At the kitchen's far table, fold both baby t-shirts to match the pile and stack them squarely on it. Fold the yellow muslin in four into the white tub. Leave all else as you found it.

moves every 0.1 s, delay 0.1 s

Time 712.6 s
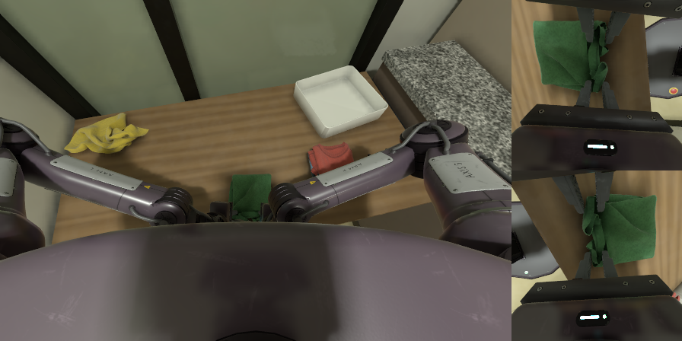C564 R501664286482591538505462592020e579584298 L480663286523591535495537407020e393572291 E500564

R500499494495501501503 L499500494495500501503
R500497496495501500500 L500499495494500500500
R500495497494500500500 L500496496493500500500
R500490497492500501500 L499491498493500501500
R501485498492500501500 L500485498492500501500
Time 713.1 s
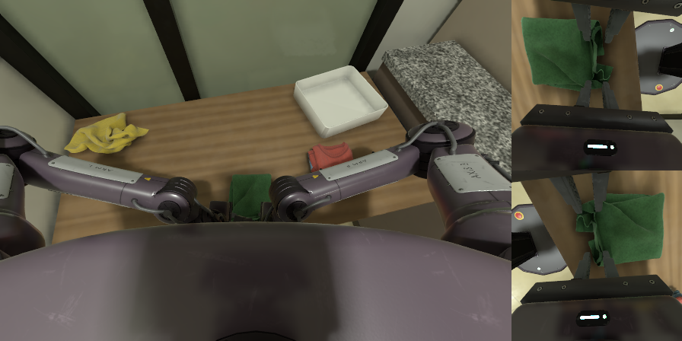C564 R501661283481595526506474596023e582583298 L480661283523595523494525403023e392574289 E500564

R501482499492500500500e503487506 L501483499492500501500
R500483499492500500503e501482509 L500484500492500501503
R500486503493500500500e504483506 L500486503492500501500
R500489507494500500500e508487503 L500488507494500501500
R501490514494500501500 L502491514495500501500
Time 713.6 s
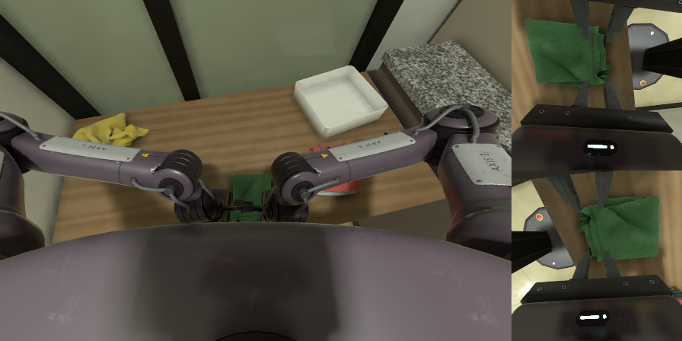C564 R501654284480597514506487599026e583576300 L479654284521597510494512401026e393570292 E500564

R502491520494500501500 L502492520495500500500
R502493524495500500500 L502493523495500500500
R501495524495500500503 L501494524495500500503
R501496522496500500500 L502496522495500500500
R502498520496500500500 L502498520496500500500
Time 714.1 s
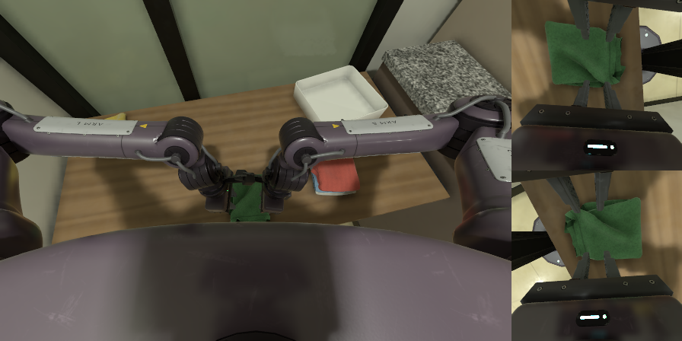C564 R502650297480598503506498600026e588570300 L480650297521598500494501400026e394565294 E500564

R502499518496500500500 L502499518497500501500
R501499517497500501500 L501500517497500501500
R501500516498500501500 L501500516497500500500
R501501515498500500500 L501500515498500500500
R501501514498500500500 L501501514498500500500
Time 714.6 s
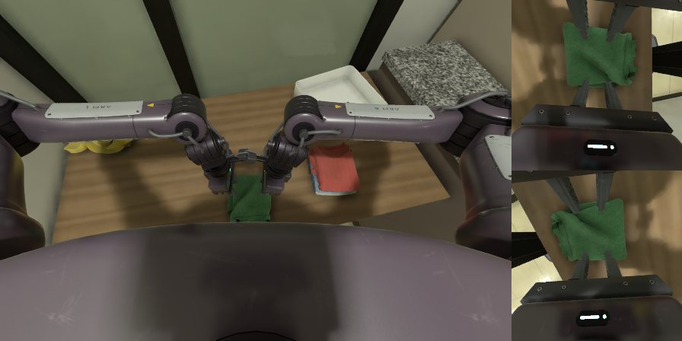C564 R502650307479598497506505600029e588569300 L481650307520598494494495400029e397564297 E500564

R501501513498500500500 L501501513498500500500
R501501512498500500500 L501501512498500500500
R501501510498500500500 L501501511498500500500
R501501506 L501501506
hold
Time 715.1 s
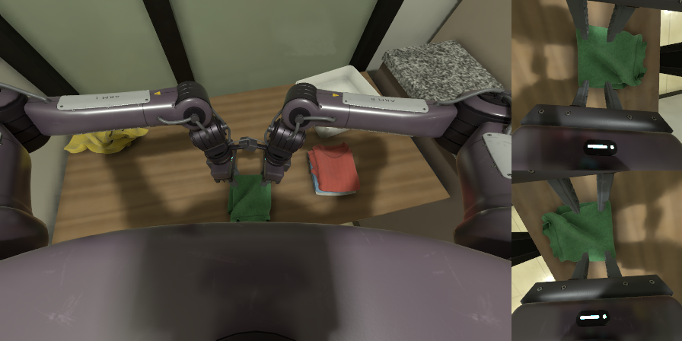C564 R503651313479597493506508599029e587569300 L481651313520597490494491401029e400564298 E500564

hold
R500499498
R500500499 L500500499500500500508
R501503504 L500504503
R501507509499500500500 L500508507
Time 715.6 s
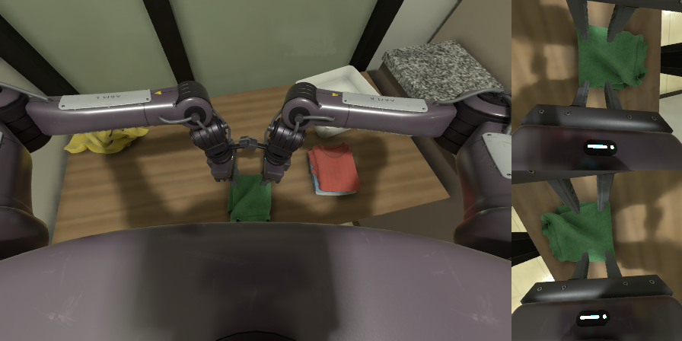C564 R503651314479597493506508599029e587569301 L481651313520597490494491401029e400564298 E500564

R501511512 L501511509
R501513512499500500500 L501513510
R501514509499500500500e494503502 L500514507
R501515506499500500500e494503502 L500515504
R501516502499500500500e495505501 L501515502
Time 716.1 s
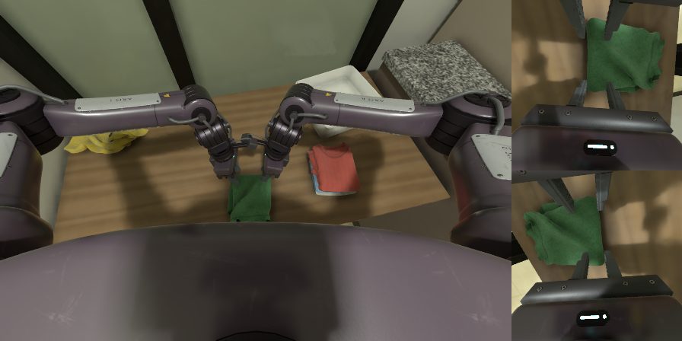C564 R503658320479597491506511599029e585570301 L481659318520597489494490401037e402567299 E500564

R501516499 L500515500e506505502
R500514499 L500514499e506504502
R500512499 L500512499
R500507499 L500507499
R500502499
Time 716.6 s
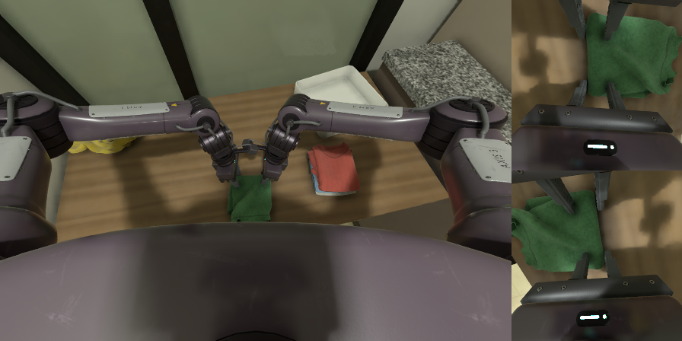C564 R504666320479597490506512599029e583573301 L481666319520597490494491401037e404570300 E500564

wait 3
R500500500 L500500499
R500501499 L500501499
R499502499
R499503499 L500501499
R500503499 L501501499
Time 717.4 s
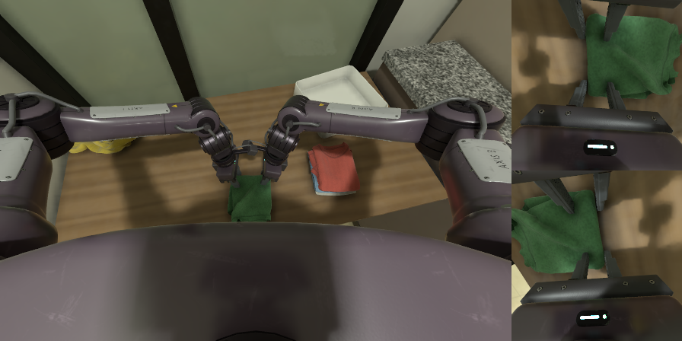C564 R503667320479597490506511599029e582574301 L482667319520597490494491401037e404570300 E500564

R500502499
R500502499 L500501499
L500502499
R500502498
L500502499
